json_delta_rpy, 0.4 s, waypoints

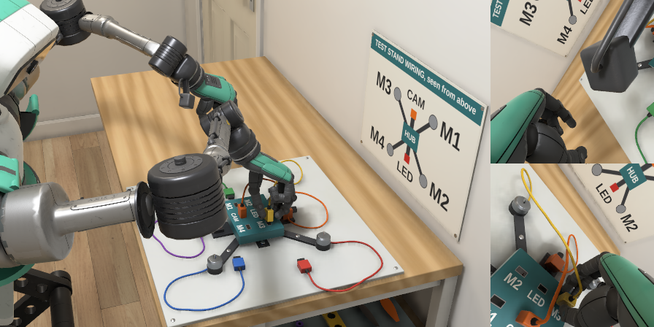R 567 -27 53, -9 -23 -97, 100 2 -9, 14, tips 16 31 125, 24 60 126, 6 61 126, -10 41 66, -22 39 60. L 527 210 137, 2 34 -94, -100 5 0, 17, tips 15 -24 124, 15 -69 125, 7 -44 74, -10 -40 66, -21 -39 60. Base. Camera 211 -981 779, 26 82 -52, 95 -31 0

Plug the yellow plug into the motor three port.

{"right": {"position": {"x": 0.0, "y": -0.1, "z": 0.0}, "grip": 0.00, "thumb": {"thumb_x": -0.5, "thumb_y": 4.1, "thumb_z": -0.8}, "index": {"index_x": -0.2, "index_y": -5.0, "index_z": 0.2}, "middle": {"middle_x": 0.0, "middle_y": -5.6, "middle_z": 0.0}, "ring": {"ring_x": -0.1, "ring_y": 0.2, "ring_z": -0.8}, "little": {"little_x": 0.3, "little_y": 0.1, "little_z": -0.5}}, "left": {"position": {"x": -0.2, "y": -0.1, "z": 0.0}, "thumb": {"thumb_x": 0.2, "thumb_y": 0.5, "thumb_z": 0.0}, "index": {"index_x": -0.1, "index_y": 0.3, "index_z": 0.0}, "middle": {"middle_x": -0.1, "middle_y": -0.2, "middle_z": -0.4}, "ring": {"ring_x": 0.0, "ring_y": 0.0, "ring_z": -0.5}, "little": {"little_x": 0.3, "little_y": 0.0, "little_z": 0.0}}, "base": {"forward": 0.0, "left": 0.1, "turn_left": 0.0}}
